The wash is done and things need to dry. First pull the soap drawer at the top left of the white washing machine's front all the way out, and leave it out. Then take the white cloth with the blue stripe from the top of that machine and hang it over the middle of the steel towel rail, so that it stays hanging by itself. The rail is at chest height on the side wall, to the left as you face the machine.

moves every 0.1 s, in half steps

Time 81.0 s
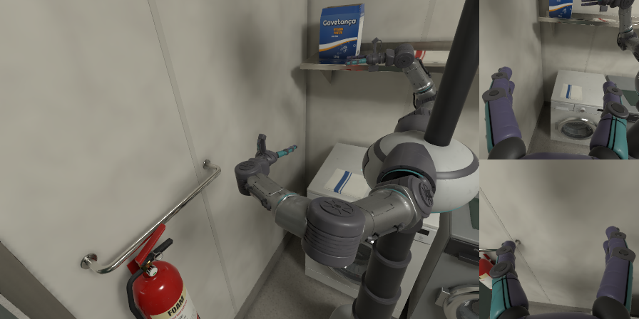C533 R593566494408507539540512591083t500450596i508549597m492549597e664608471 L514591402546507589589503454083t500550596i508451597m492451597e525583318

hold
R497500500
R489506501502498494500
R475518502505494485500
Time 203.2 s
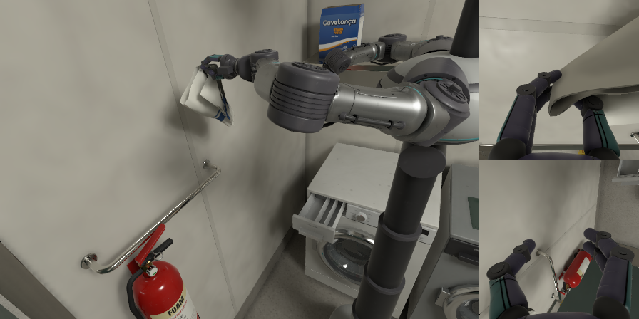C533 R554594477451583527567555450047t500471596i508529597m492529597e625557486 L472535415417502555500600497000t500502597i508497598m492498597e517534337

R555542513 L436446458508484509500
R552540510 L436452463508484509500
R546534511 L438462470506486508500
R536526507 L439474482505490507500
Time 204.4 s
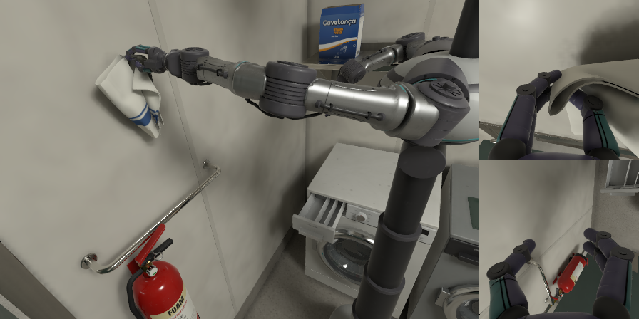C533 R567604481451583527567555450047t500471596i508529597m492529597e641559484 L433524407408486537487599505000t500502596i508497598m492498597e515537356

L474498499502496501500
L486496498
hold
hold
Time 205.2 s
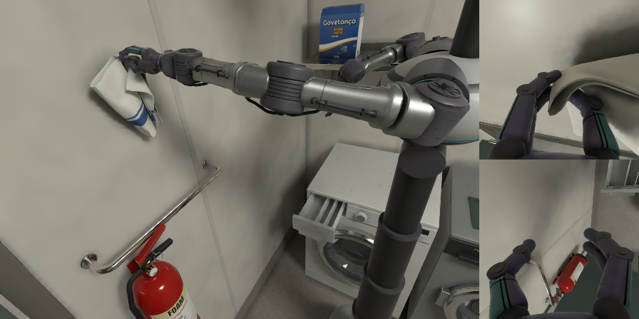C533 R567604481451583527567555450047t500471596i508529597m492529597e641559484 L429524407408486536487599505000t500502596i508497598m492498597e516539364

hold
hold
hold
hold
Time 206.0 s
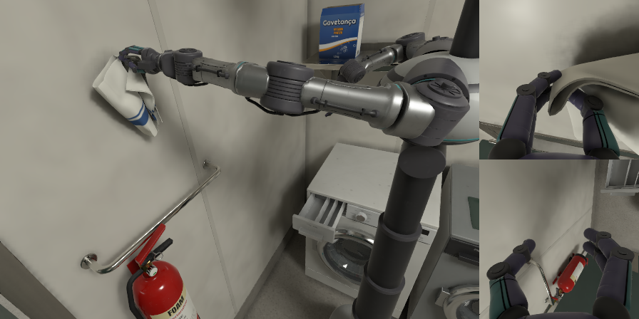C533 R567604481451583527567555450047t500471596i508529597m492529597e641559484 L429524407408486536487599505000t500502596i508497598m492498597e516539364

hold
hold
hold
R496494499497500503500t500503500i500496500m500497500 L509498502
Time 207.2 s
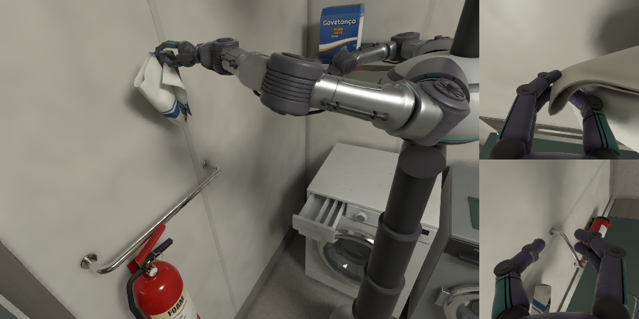C533 R551591476431572507547552429026t500481596i508519596m492519597e636557485 L450525414406492533493600503000t500502596i508497598m492498597e516534351

R455462485476506524500t500498500e479508503 L555504534498498496500
R455460482476506524500e476508503 L552506537498496496500
R456460478473506525500m500501500e475510502 L550508540498496496500
R455458469473506525500e472508502 L548508542498496493500
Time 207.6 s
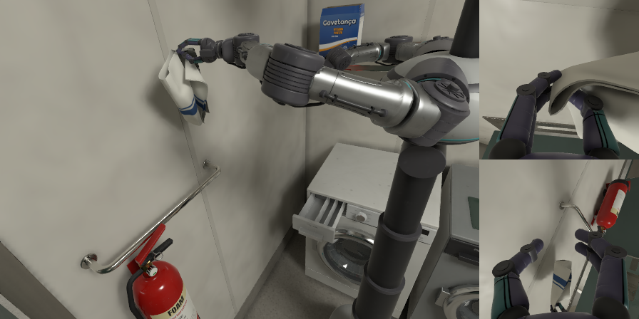C533 R541582471419558498534545417030t500479596i508520596m492520597e631559486 L461527423405496531496600501000t500502596i508497598m492498597e517531355

R453456462475506523500 L548508542498496493500
R451454455475506523500 L550508543498498496500
R453454451475506523500 L550508543498498496500
R452454448475506523500 L550506540500496494500
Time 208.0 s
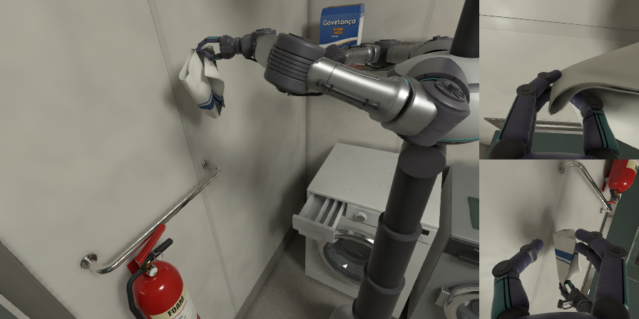C533 R531573462411544492525534409030t500479596i508520596m492520597e621561486 L471529431404500529500600500000t500502596i508497598m492498597e519529364

R452454448473506525500e447526491 L550506540498496493500
R452454448473506525500e439528485 L548508542497496495500
R454454449475506523500e436526479 L547508541498496496500
R457458455477506520500e445528478 L542508537500498494500
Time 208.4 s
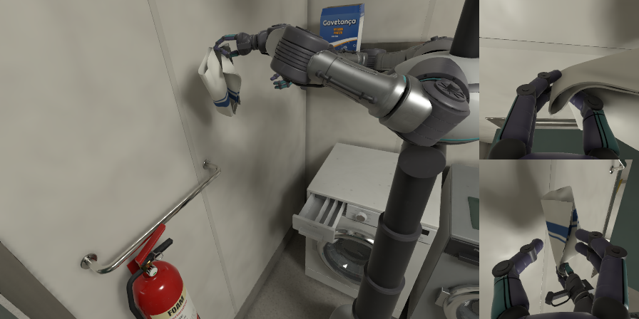C533 R519561450403524490515517403030t500479596i508520596m492520597e608566482 L482531441404505526505600499000t500502596i508497598m492498597e524528374

R465466461481506518500 L538506530498498496500
R475476471485504514500 L527502521500498497500
R486484483491502508500 L518500513
R494492492496500505500 L509500505
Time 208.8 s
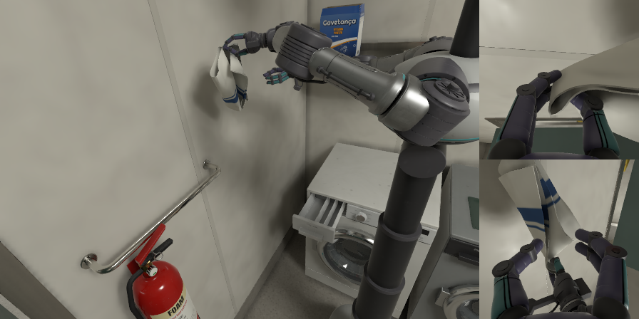C533 R514556444401514490511509401030t500479596i508520596m492520597e600570478 L487532446403507525507600499000t500502596i508497598m492498597e527528379

L503500503
hold
R501500498
hold
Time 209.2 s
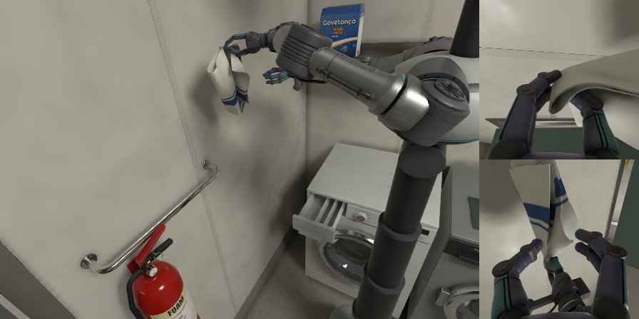C533 R514556444401514490511509401030t500479596i508520596m492520597e599570478 L487532446403507525507600499000t500502596i508497598m492498597e527528380

hold
hold
hold
hold
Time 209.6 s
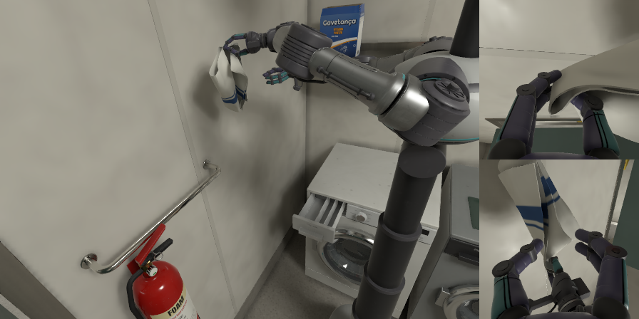C533 R514556444401514490511509401030t500479596i508520596m492520597e599570478 L487532446403507525507600499000t500502596i508497598m492498597e527528380

hold
hold
hold
hold
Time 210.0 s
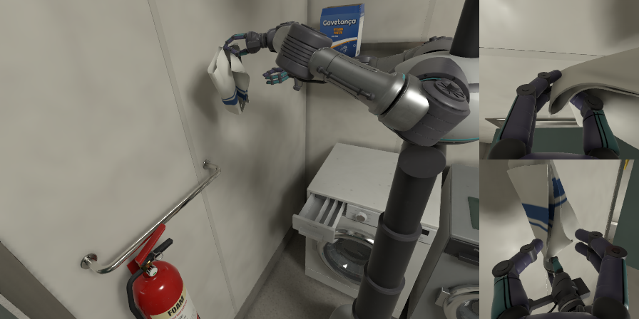C533 R514556444401514490511509401030t500479596i508520596m492520597e599570478 L487532446403507525507600499000t500502596i508497598m492498597e527528380

hold
hold
hold
hold
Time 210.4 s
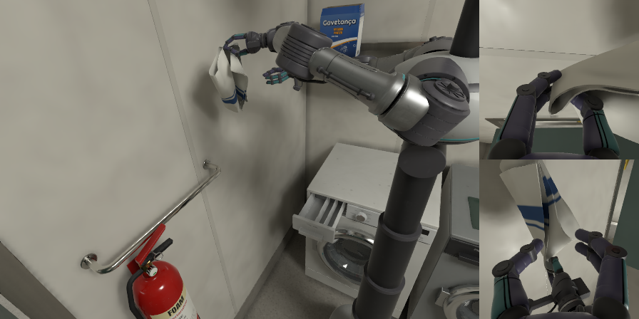C533 R514556444401514490511509401030t500479596i508520596m492520597e599570478 L487532446403507525507600499000t500502596i508497598m492498597e527528380

hold
hold
hold
hold
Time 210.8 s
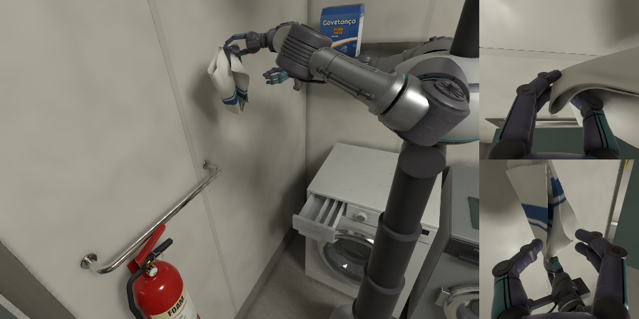C533 R514556444401514490511509401030t500479596i508520596m492520597e599570478 L487532446403507525507600499000t500502596i508497598m492498597e527528380

hold
hold
hold
hold
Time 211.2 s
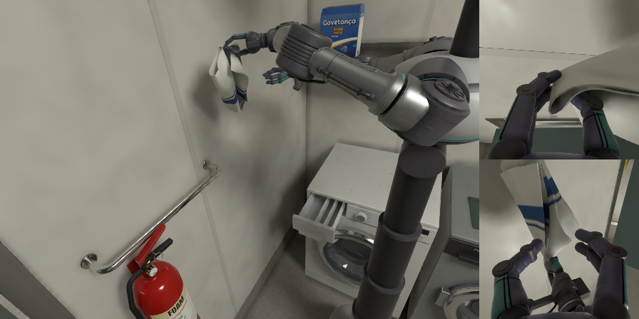C533 R514556444401514490511509401030t500479596i508520596m492520597e599570478 L487532446403507525507600499000t500502596i508497598m492498597e527528380

hold
hold
hold
hold
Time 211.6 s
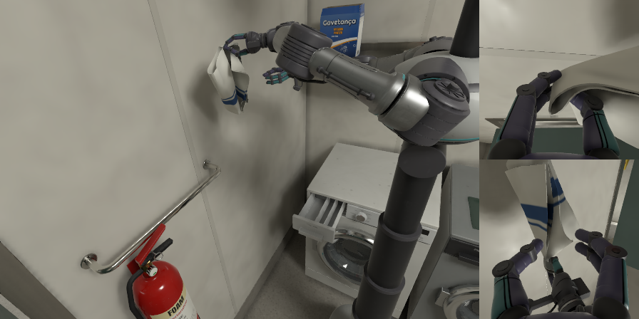C533 R514556444401514490511509401030t500479596i508520596m492520597e599570478 L487532446403507525507600499000t500502596i508497598m492498597e527528380

hold
hold
hold
hold
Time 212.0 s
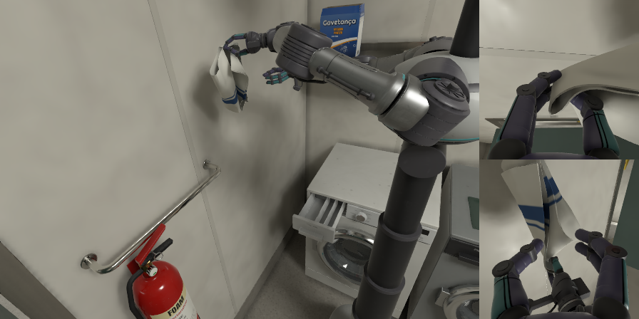C533 R514556444401514490511509401030t500479596i508520596m492520597e599570478 L487532446403507525507600499000t500502596i508497598m492498597e527528380

hold
hold
hold
hold
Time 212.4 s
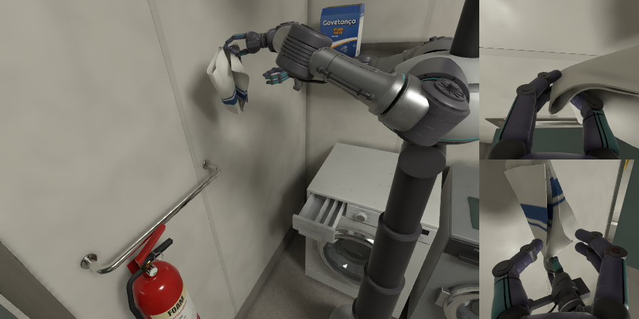C533 R514556444401514490511509401030t500479596i508520596m492520597e599570478 L487532446403507525507600499000t500502596i508497598m492498597e527528380

hold
hold
hold
hold
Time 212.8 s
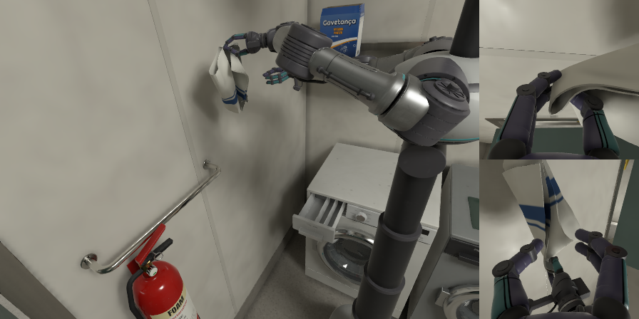C533 R514556444401514490511509401030t500479596i508520596m492520597e599570478 L487532446403507525507600499000t500502596i508497598m492498597e527528380

hold
R498498499503500500500t500501500i500499500m500498500 L501498498498498496500
R497496500504500501500t500504500i500497500m500497500 L501498498498496493500
R496494499506500502500t500513497i500490498m500490498 L500498500499492489500
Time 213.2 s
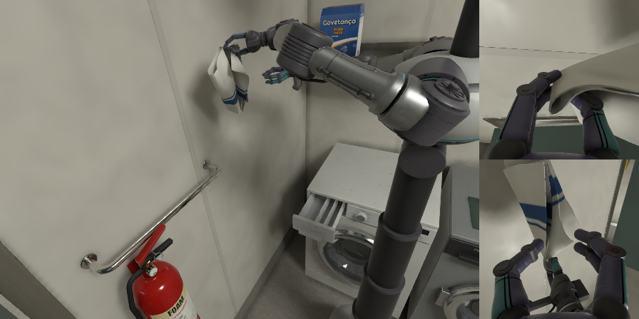C533 R514556444401513490511511401027t500481596i508519596m492519597e599570478 L487531446403511523510599498000t500502596i508497598m492498597e527528380

R493492499510500504500t500501500i500500501m500499500 L500498500497490485500
R493490499513500503500i500501501 L502498501496488480500t500469468
R493488499513500503500m500504501 L500498500496488480500
R492490501513500503500t500497501 L500498500496488480500
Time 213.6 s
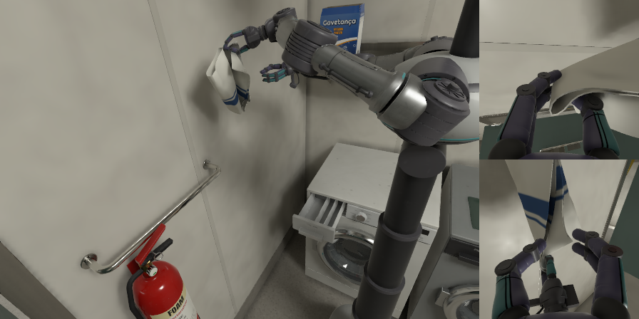C533 R512554444401512492511521403025t500482595i508518597m492518597e598568478 L487532446404525514525597497000t500502596i508497598m492498597e531528384

R491490498512500505500 L501498498496488480500
R491490498512498505500 L503498500497488482500
R493490499512498505500 L502498501499488483500
R494492500509500502500 L500498500499492486500
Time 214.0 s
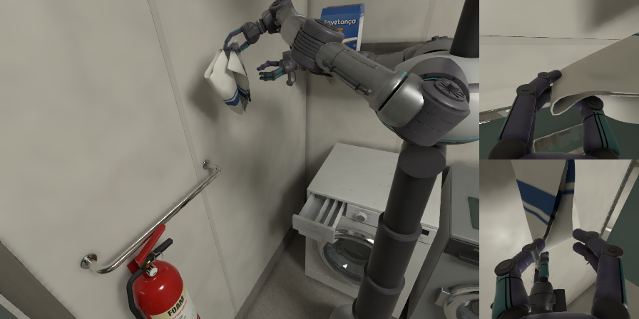C533 R510552444401509492511529405026t500481596i508518597m492518597e596566477 L487532446408538505538592498000t500502596i508497598m492498597e536528390

R496496499504500501500 L501500498498496490500
R498498499503500500500
R501500498 L501498498500498500500
L500498500
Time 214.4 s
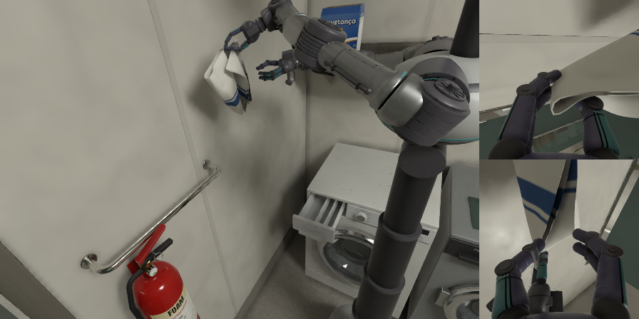C533 R509552444401509492511531406026t500481596i508518597m492518597e596565477 L488531446409541503541591498000t500502596i508497598m492498597e538528392

hold
hold
hold
hold
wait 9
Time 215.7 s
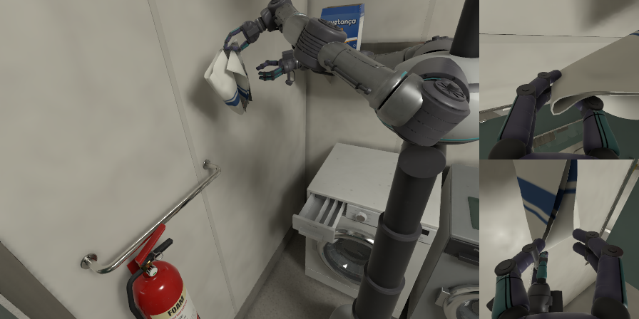C533 R509552444401509492511531406026t500481596i508518597m492518597e596565477 L487532446409541503541591498000t500502596i508497598m492498597e538528392

R495502493
R489506488
R484510481499500502500
R480510477
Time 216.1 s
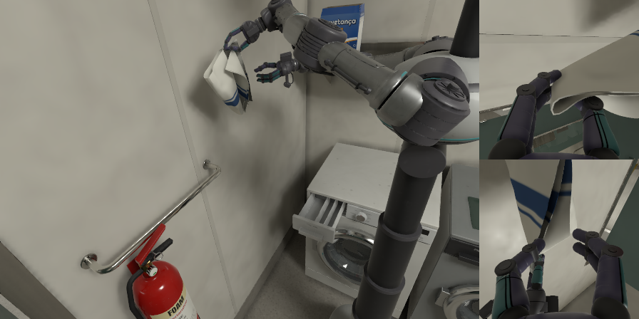C533 R507553442401509492510531405026t500481596i508518597m492518597e593566476 L487532446409541503541591498000t500502596i508497598m492498597e538528392

R477508480
R478506486
R481504491
R483502496
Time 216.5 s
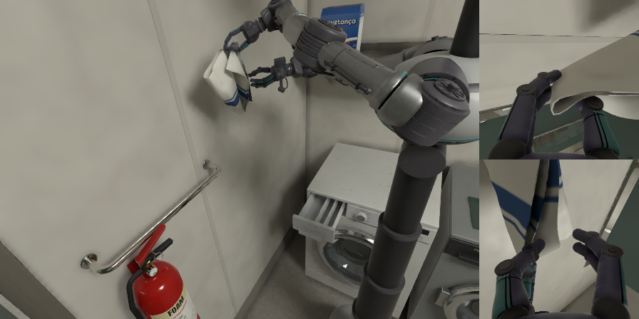C533 R502555439401509492510531405026t500481596i508518597m492518597e589567472 L487532446409541503541591498000t500502596i508497598m492498597e538528392

R481502497
R481502497
R484500497
R489500498
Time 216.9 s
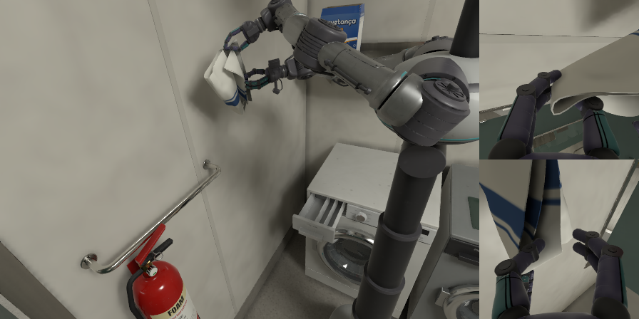C533 R498555438401509492510531405026t500481596i508518597m492518597e586567470 L487532446409541503541591498000t500502596i508497598m492498597e538528392

hold
hold
hold
hold
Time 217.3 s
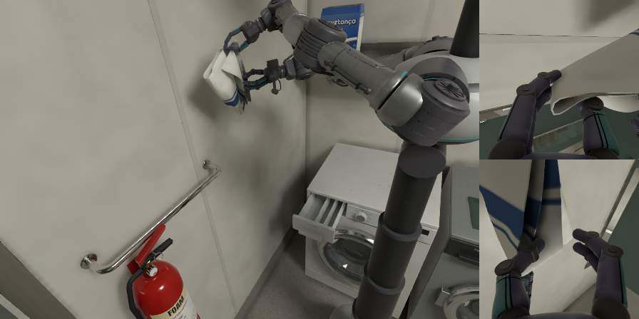C533 R498555438401509492510531405026t500481596i508518597m492518597e586567470 L487532446409541503541591498000t500502596i508497598m492498597e538528392

hold
hold
hold
hold
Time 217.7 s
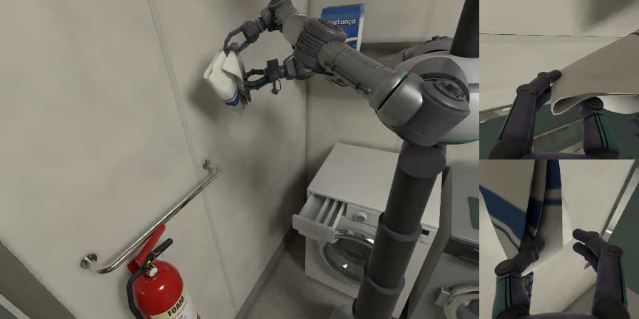C533 R498555438401509492510531405026t500481596i508518597m492518597e586567470 L487532446409541503541591498000t500502596i508497598m492498597e538528392

hold
hold
hold
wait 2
R504498498501502496500e498500499
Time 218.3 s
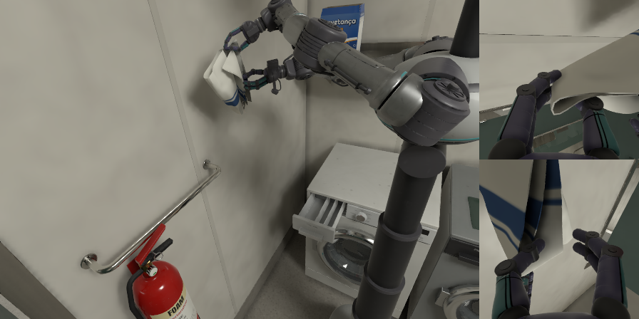C533 R498555438401509492510531405026t500481596i508518597m492518597e586567470 L487532446409541503541591498000t500502596i508497598m492498597e538528392

R508498499499504489500
R516496500497506482500
R520496501498508475500
R520496499497514473500
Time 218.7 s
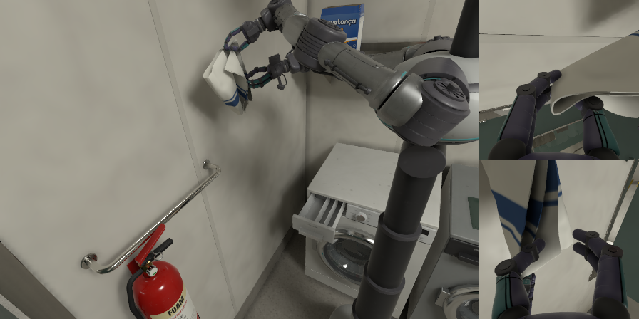C533 R501555438403524497509528404026t500481596i508518597m492518597e586562471 L487532446409541503541591498000t500502596i508497598m492498597e538528392

R515496497494520479500
R508498494496528486500
R504500493495532490500
R501500493494534495500
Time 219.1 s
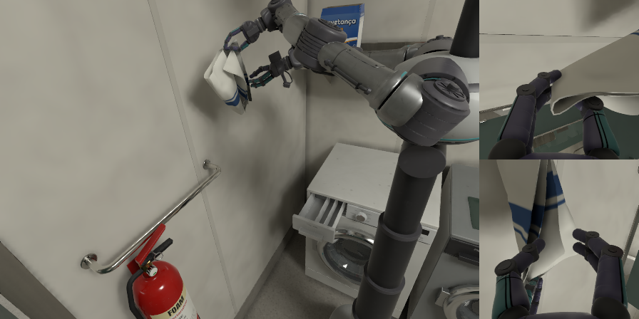C533 R503555437408534517491523403027t500481596i508518597m492518597e581558468 L487532446409541503541591498000t500502596i508497598m492498597e538528392

R501500493495536496500e472480471
R502500494496536499500e477472475
R501500496497534503500e480474475
R498500496499534507500e480476472
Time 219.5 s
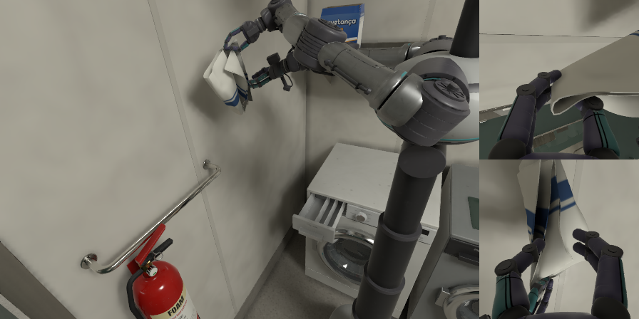C533 R503555437415534540466521408027t500481596i508518597m492518597e576553461 L487531446409541503541591498000t500502596i508497598m492498597e538528392

R497502495501534508500e479474466 Le497502500
R498502496502532510500e479474463
R498500496501530508500
R500498497499522507500
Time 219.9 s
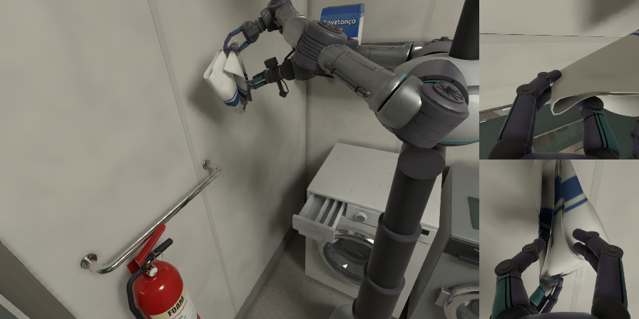C533 R502555436424529559444518419027t500481596i508518597m492518597e572549454 L487532446409541503541591498000t500502596i508497598m492498597e538530392

R501498498500512506500
hold
R500500500500502500500
hold
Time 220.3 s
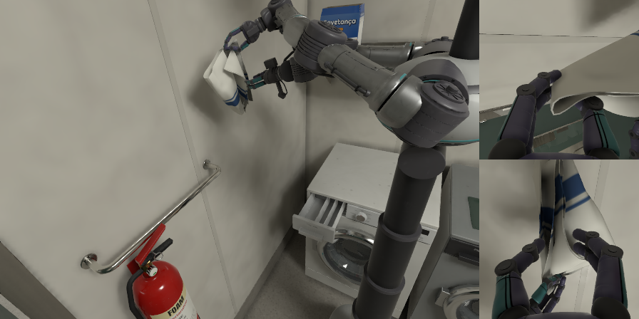C533 R502555436426527562440517422027t500481596i508518597m492518597e571549452 L487532446409541503541591498000t500502596i508497598m492498597e538529392

hold
hold
hold
hold
hold
